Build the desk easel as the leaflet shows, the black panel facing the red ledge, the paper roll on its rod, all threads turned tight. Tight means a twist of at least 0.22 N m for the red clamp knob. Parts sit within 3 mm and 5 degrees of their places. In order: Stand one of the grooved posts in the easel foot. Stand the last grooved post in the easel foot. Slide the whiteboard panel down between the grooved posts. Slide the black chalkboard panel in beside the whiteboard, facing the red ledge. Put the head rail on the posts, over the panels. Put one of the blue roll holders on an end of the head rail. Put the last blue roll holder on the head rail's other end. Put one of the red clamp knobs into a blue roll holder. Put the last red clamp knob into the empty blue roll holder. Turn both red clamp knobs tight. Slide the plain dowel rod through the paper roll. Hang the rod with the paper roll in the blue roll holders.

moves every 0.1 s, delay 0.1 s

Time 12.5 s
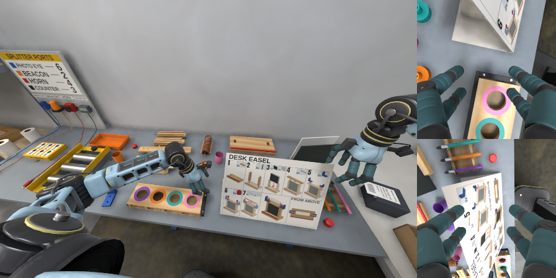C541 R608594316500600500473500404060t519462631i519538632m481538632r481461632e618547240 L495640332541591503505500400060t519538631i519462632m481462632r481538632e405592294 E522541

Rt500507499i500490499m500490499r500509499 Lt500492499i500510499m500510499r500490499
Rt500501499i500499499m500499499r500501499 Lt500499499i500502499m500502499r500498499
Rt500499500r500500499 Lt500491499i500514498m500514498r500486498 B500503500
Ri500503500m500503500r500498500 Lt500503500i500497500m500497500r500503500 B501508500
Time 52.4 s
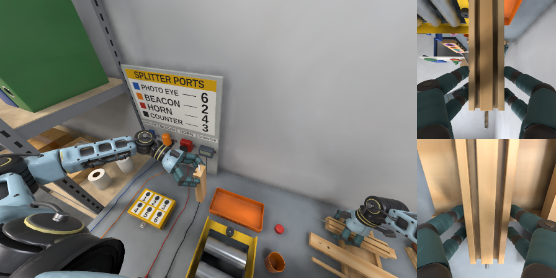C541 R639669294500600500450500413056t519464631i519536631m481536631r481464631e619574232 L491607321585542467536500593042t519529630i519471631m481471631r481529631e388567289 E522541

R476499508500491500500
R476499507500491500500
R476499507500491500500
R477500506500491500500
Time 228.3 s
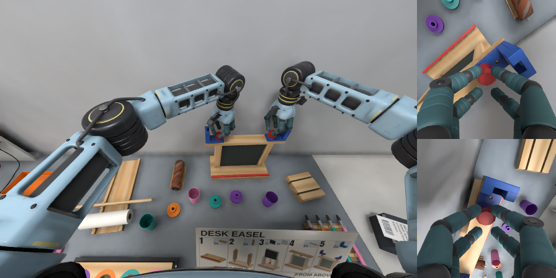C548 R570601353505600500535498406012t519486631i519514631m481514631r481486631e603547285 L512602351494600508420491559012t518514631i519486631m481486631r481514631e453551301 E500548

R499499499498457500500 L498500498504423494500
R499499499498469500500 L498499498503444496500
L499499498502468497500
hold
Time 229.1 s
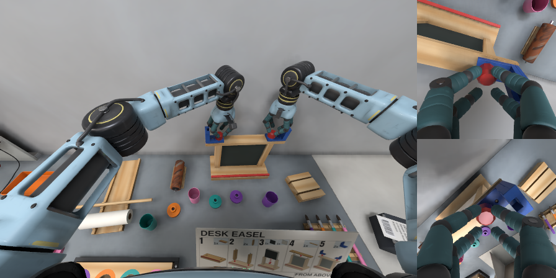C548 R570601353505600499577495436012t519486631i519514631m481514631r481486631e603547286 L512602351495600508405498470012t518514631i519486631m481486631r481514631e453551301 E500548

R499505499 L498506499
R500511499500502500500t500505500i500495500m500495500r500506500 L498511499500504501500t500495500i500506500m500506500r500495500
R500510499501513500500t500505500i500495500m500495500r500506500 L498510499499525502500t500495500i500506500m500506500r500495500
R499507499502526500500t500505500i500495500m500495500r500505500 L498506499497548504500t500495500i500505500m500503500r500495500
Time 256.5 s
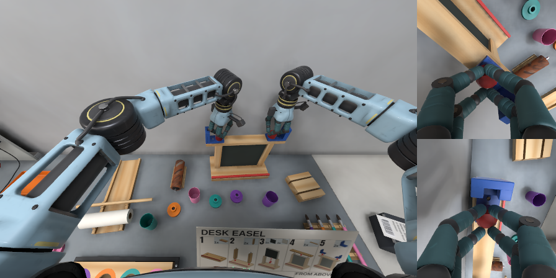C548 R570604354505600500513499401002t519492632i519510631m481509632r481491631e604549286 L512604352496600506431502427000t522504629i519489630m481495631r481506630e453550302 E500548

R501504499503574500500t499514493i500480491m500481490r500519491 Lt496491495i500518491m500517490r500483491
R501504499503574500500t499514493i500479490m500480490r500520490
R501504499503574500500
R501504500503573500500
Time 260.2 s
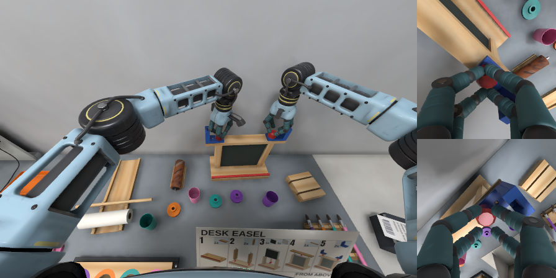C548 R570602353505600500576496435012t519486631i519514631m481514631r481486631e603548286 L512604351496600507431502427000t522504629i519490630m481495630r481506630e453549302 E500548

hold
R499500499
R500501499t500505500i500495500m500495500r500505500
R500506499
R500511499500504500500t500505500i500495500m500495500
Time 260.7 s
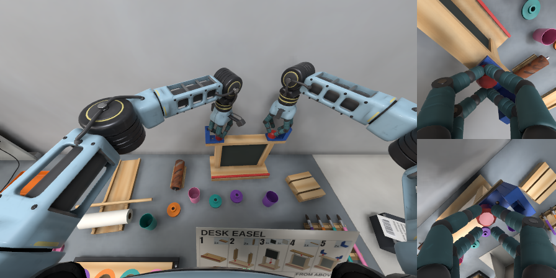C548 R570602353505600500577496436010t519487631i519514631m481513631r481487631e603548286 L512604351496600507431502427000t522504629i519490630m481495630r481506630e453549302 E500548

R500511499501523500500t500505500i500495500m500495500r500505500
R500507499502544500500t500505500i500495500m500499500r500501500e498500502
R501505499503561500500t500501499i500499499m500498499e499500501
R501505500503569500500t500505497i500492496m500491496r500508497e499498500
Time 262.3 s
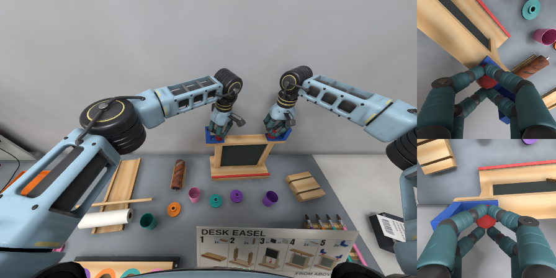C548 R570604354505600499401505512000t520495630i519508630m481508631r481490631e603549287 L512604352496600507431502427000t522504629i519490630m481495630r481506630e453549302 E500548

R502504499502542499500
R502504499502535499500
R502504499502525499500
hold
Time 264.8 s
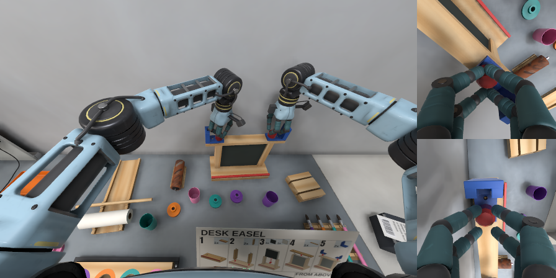C548 R570602353505600499501499400012t518486631i519514631m481514631r481486631e603549286 L512604351496600506431502427000t522504629i519490630m481495630r481506630e453549302 E500548

hold
hold
hold
hold
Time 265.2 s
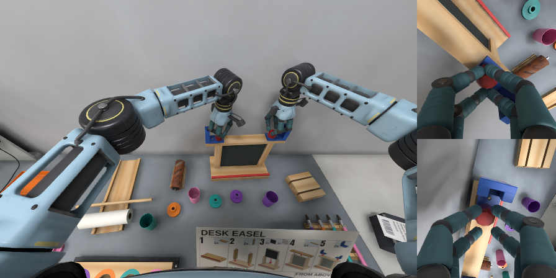C548 R570602353505600500528498404012t518486631i519514631m481514631r481486631e603549286 L512604352496600506431502427000t522504629i519490630m481495630r481506630e453549302 E500548

R500506500500500499500t500505500i500495500m500495500r500505500
R500512500500502499500
R500511499500513500500t500505500i500495500
R500507499501526500500t500505500i500495500m500495500r500499500e499499500
R501505499502536500500t500505500i500495500m500495500r500498500
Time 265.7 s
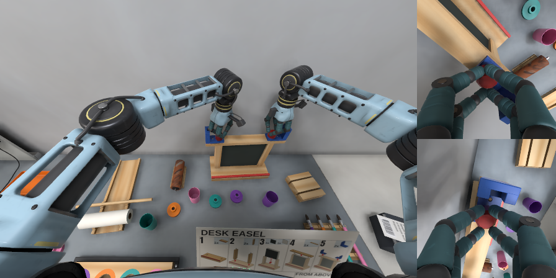C548 R570604354505600500527498404004t518490631i519511631m481511631r481489631e603550286 L512604351496600506431502427000t522504629i519490630m481495630r481506630e453549302 E500548

R501504499502541500500t500501500i500495500
R501504500502542500500t500503499i500498499m500498499r500500501
R501505500502543500500t500507497i500492496m500491496r500508498
R501505500501544500500t500512494i500485492m500484492r500515494
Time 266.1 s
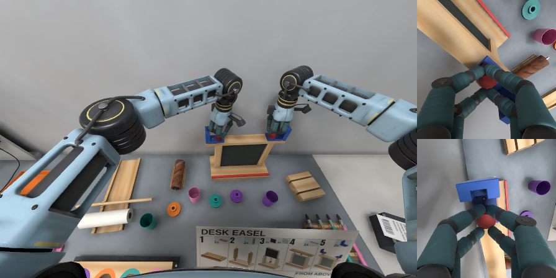C548 R570604354505600500490501400000t519491632i519507632m481509632r481489630e604549286 L512604352496600507431502427000t522504629i519490630m481495630r481506630e453549302 E500548

R501504500501544500500t499514493i500481490m500480490r500518491
R502504500501544500500
R502504499502544500500i500481490m500481490
R502504499502544500500
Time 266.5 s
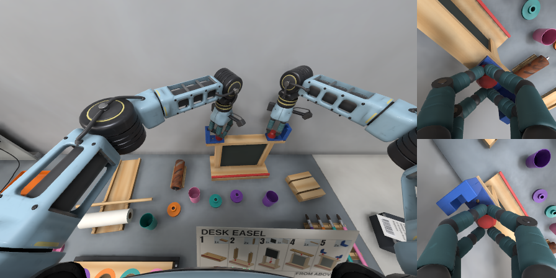C548 R570604354505600500441503419000t520494631i519507631m481509631r481490631e603549287 L512604352496600507431502427000t522504629i519490630m481495630r481506630e453549302 E500548

R502504499502542500500
R502504500502535500500
R502504500501527500500
R502504500501520500500
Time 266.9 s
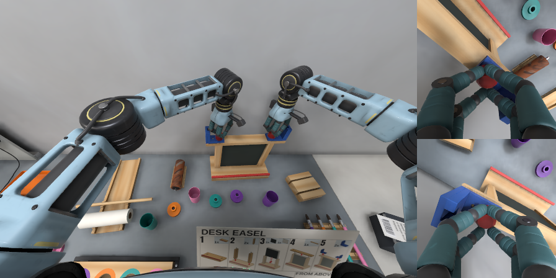C548 R570604354505600499412504452000t520494631i519507631m481508631r481490631e603549286 L512604352496600507431502427000t522504629i519490630m481495630r481506630e453549302 E500548

R502504500501517499500
R502504500501516499500
R503504500502516499500
R501500500500498500500 L501500500500500500500
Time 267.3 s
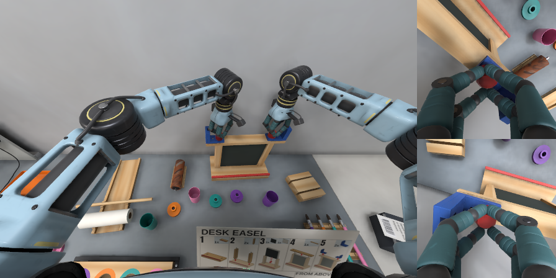C548 R570604354505600499404504471000t520494631i519507631m481508631r481490631e603549287 L512604352496600507431502427000t522504629i519490630m481495630r481506630e453549302 E500548

hold
hold
hold
hold
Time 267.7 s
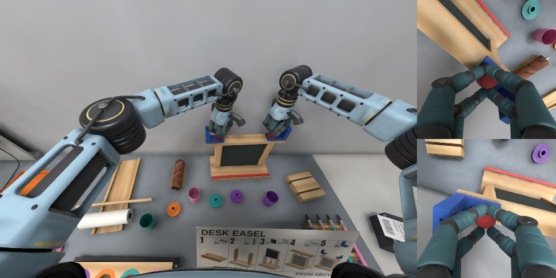C548 R570604354505600498404504471000t520495630i519507631m481508631r481490631e603549287 L512604352496600506431502427000t522504629i519490630m481496630r481506630e453549302 E500548

L501495498t498491496m500516491r500484491
L501491498501496500500t498495498i500512495m500509495r500490495
L501489499501476499500t498504501i500503499m500498499r500500499
L500490499502453497500t498509502i500497501m500491501r500507501
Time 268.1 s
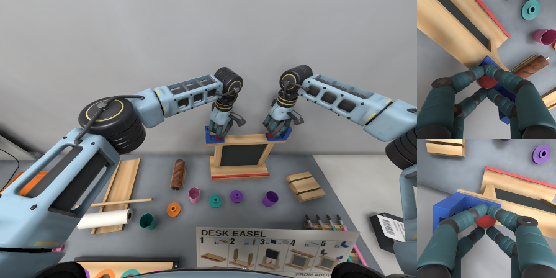C548 R570604353505600499405504470000t520495630i519507631m481508631r481490631e603549286 L512603351496600506431502427000t522504629i519490630m481495630r481506630e453549302 E500548

L498492498503434495500t498510502i500496501r500508501
L498496498504426495500t497507501i500495501
L499499498503423495500t498503500i500497500m500497500r500503500
L500500499503422495500t499500500i500499500
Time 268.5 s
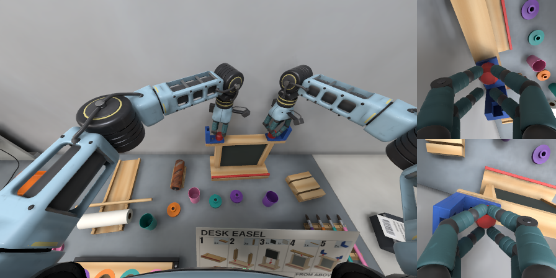C548 R570604353505600499405504469000t520495630i519507631m481508631r481490631e603549286 L512601351496600507475505403009t520513631i519488631m481488631r481513631e453548301 E500548

L500500499503421495500
L500500499504421495500
L499500499504421495500
L499500499504421495500
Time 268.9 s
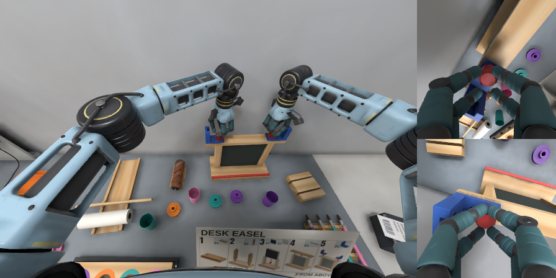C548 R570604353505600499405504469000t520495630i519507631m481508631r481490631e603549286 L512601351496600506566508425012t518514631i519486631m481486631r481514631e453548301 E500548

L499500499503421494500
L500500498503425495500
L500500498502445496500
hold
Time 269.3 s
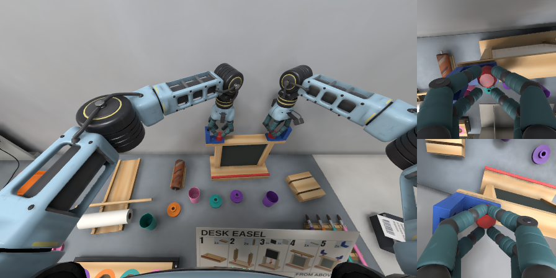C548 R570604353505600499405504469000t520495630i519507631m481508631r481490631e603549286 L512601351496600507600504502012t518514631i519486631m481486631r481514631e453548301 E500548

hold
L500499499
L500499499500498500500
hold
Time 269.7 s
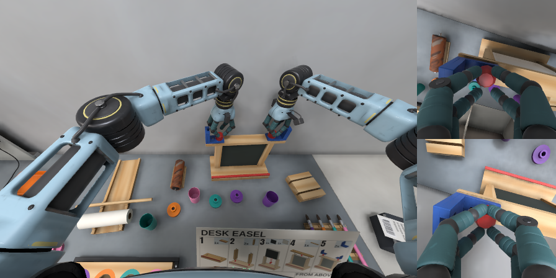C548 R570604353505600499405504469000t520495630i519507631m481508631r481490631e603549286 L512601351496600506596502528012t518514631i519486631m481486631r481514631e453548301 E500548

hold
hold
R502502499 L500508499t500494500i500505500m500505500r500495500
R503503498 L500514500500502500500
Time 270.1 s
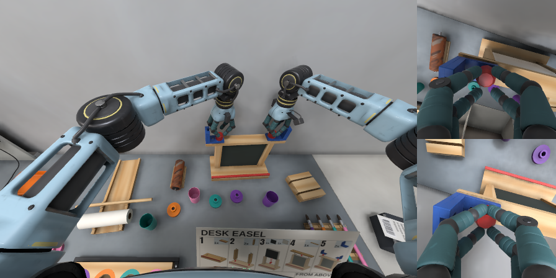C548 R570604353505600499405504469000t520495630i519507631m481508631r481490631e603549286 L512601351496600506596502529012t518514631i519486631m481486631r481514631e453548301 E500548

R504503498501505500500 L500514500500510501500t500494499i500505500m500505500
R504503499501510500500 L501509500500519501500t500494499i500505500m500505500r500495500
R504503500500514500500 L501508501500525502500i500505500r500500499
R504503500500516499500 L501505502499529502500t500499500i500501500m500501500r500499500
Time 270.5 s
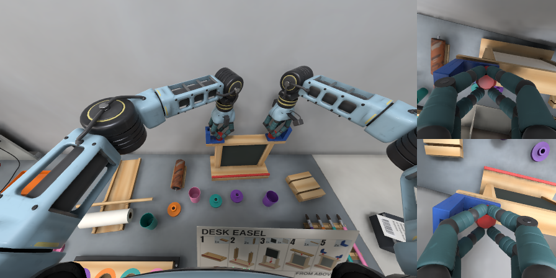C548 R570604354504600499403504475000t520495630i519508631m481508631r481490631e604549287 L513604351496600506598503518000t519507631i519491631m481490632r481509631e454549302 E500548

R503503500500517499500 L500505502499530502500t499495498i500510496m500509496r500491497
R503503499501517499500 L500504502499529502500t499491495i500517491m500515492r500483493
R503503499501513500500 L501504502500522501500t498488494i500522488m500519490r500480490
hold
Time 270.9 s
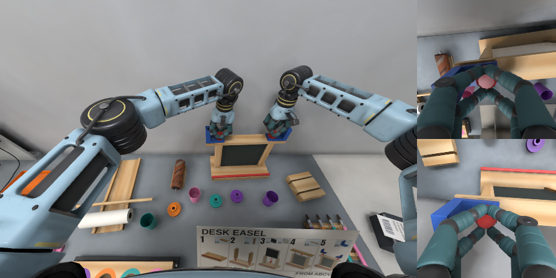C548 R570604354505600499401504489000t520495630i519507631m481508631r481490631e603550287 L513604351496600506599505490000t521504630i519490632m481493630r481507630e454549302 E500548

Lt497490495m500517491
Lr500483491
hold
hold
L502503501499509501500
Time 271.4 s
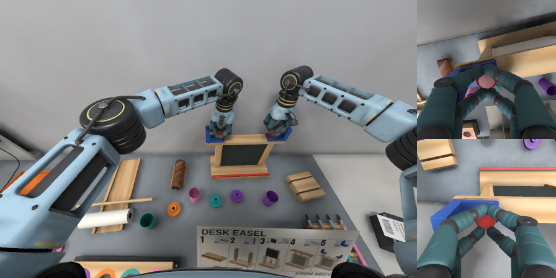C548 R570604354504600499400504495000t520495630i519507631m481508631r481490631e604550287 L513604352496600507598505480000t522503630i519490632m481494630r481506630e454549302 E500548

L502503501499517501500
L502503501499523502500
L502503501499524502500
L502503500499518501500
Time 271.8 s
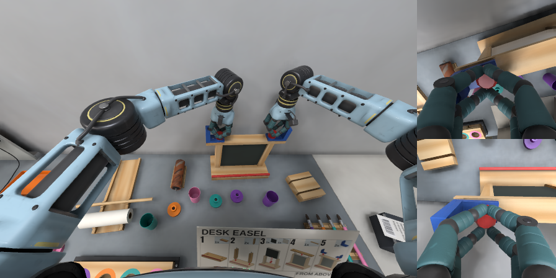C548 R570604354504600499400504495000t520495630i519507631m481508631r481490631e604550287 L513604352496600507594506467000t522503629i519489632m481495630r481506630e454549302 E500548

hold
R503503499
hold
hold
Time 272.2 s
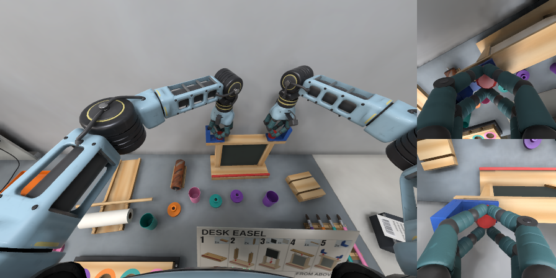C548 R570604354504600499400504496000t520495630i519507631m481508631r481490631e604550286 L512604352496600507589506454000t522503629i519489632m481495630r481506630e454549302 E500548

hold
L502503500499510501500
L502503500499519502500
L502503500499526502500
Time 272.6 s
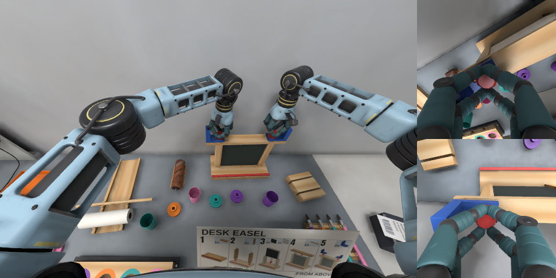C548 R570604354504600499400504496000t520495630i519507631m481508631r481490631e604550286 L513604352496600507586507450000t522502629i519489632m481495630r481506630e454549302 E500548

L502503500499528502500
L502503500499521502500
L502503500499513501500
hold
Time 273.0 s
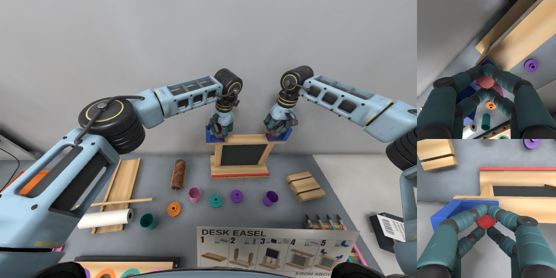C548 R571604354504600499400504496000t520495630i519507631m481508631r481490631e604550286 L512604352497600508571508430000t522502629i519489632m481495630r481506630e453549302 E500548

L502503500499503501500
hold
hold
hold
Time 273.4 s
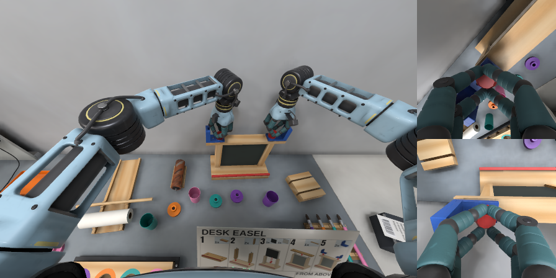C548 R570604354504600499400504496000t520495630i519507631m481508631r481490631e604550286 L512604352496600507569508428000t522502629i519489632m481496630r481506630e453549302 E500548

Rt499511494 L502502500t497492496i500523489
R503502499t499505497i500488494m500488494r500512494 L502501500t497497498i500516493m500508495r500490495
R503501499t499495499i500501498m500501498r500501498 L502500500t497507501i500503497m500496499r500502499
R503500499t499487501i500510500m500510500r500493500 L502499499t497515502i500493499m500487501r500511501
R503498499t499486502i500512501m500511501r500491501 L502497499t497517503i500491500m500485502r500512501
R502495499t499490501i500512501m500511501r500490501 L502493498t498515502i500490501m500488502r500512502
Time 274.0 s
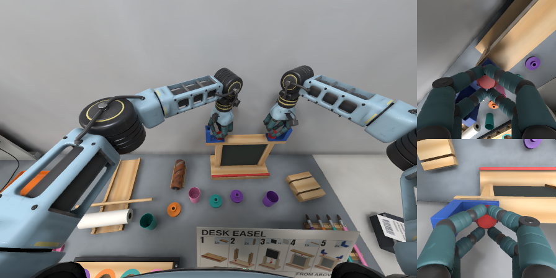C548 R571604353504600499400504496003t520490630i519510630m481510630r481490630e604549286 L512604352496600507569508428002t521507629i519489630m481492629r481509630e453549302 E500548

R501487498t499493501m500506501r500495501 L500483499t499505501i500495501m500491501
R501477498t499494500i500502500m500502500 L497473497500498500500i500499500r500502500
R502462494t499495501i500499500m500499500 L487465488500489499500m500499500
R503451490t500499500 L474463477500476499500t500499500m500502500r500499500
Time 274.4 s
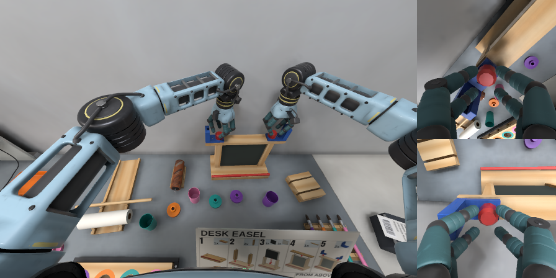C548 R571601353505600499400504496024t519481631i519521631m481520631r481481631e603548285 L512600351496600507569508428023t519520631i519481631m481479631r481520631e453547301 E500548

R505454483t500502500r500501500 L459469466500463498500
R507464479 L447479459500453498500
R507479482 L442491459499447498500
L441503464499444498500
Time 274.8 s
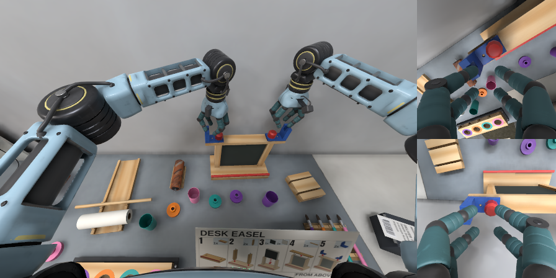C548 R572587349504600499400504496022t518481631i519519631m481519631r481481631e606544283 L502590343496600506589506454022t519519631i519481631m481481631r481519631e438542302 E500548

L442517473499442498500
R500499498 L442531482499442498500
L444545492499444498500
L446555500499446498500
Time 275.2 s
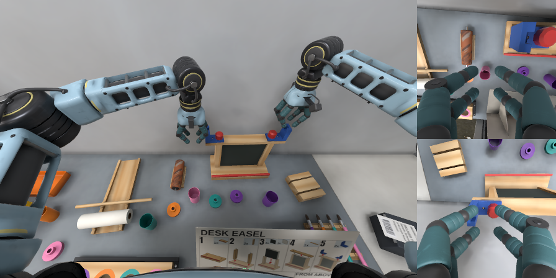C548 R574585347504600499400504496022t518481631i519519631m481519631r481482631e607543281 L484593334496600504599503514021t519519631i519481631m481481631r481519631e418544298 E500548

R499499498500500499500 L451562507499450498500
L455567513499454498500
L459570517499458499500
R499500499 L462570521500461499500
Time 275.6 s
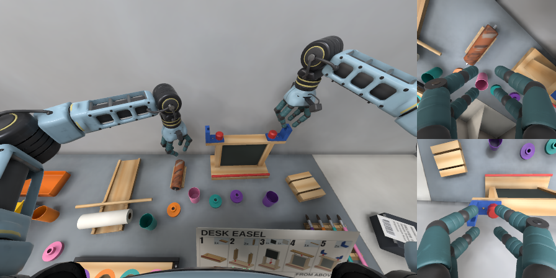C548 R574585347505600499400505496022t518481631i519519631m481519631r481482631e608543281 L470609335497600501580502561021t519519631i519481631m481481631r481519631e406552293 E500548

L464571522500464499500
L466570523501466499500
L471561520501471499500
L477548516501477500500
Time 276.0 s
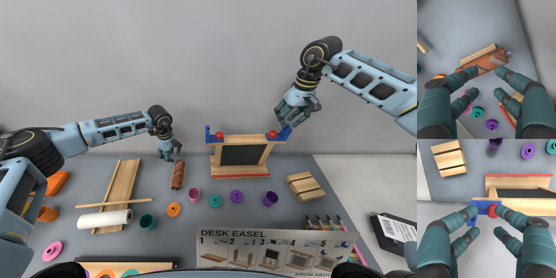C548 R574585347505600499400505496022t518481631i519519631m481519631r481482631e607543281 L457635343499600498542502591021t519519631i519481631m481481631r481519631e404562291 E500548

L486530510501486500500
hold
hold
L499501500501499500500
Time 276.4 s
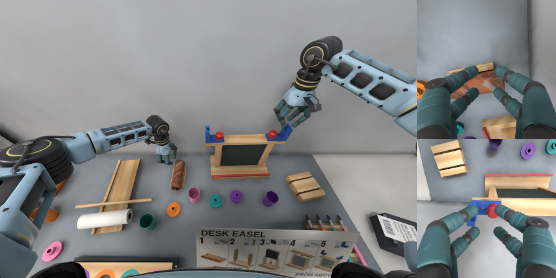C548 R574585347505600499400505496022t518481631i519519631m481519631r481482631e607543281 L451647347500600498523502597021t519519631i519481631m481481631r481519631e406568291 E500548

hold
hold
B500501501
B497507506
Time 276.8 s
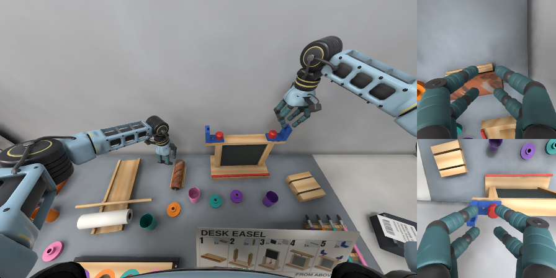C548 R574585347505600499400505496022t518481631i519519631m481519631r481482631e607543281 L451647348500600499522501597021t519519631i519481631m481481631r481519631e406568291 E500548

B493518515
B488531526
B483542536
L494500497 B479550543
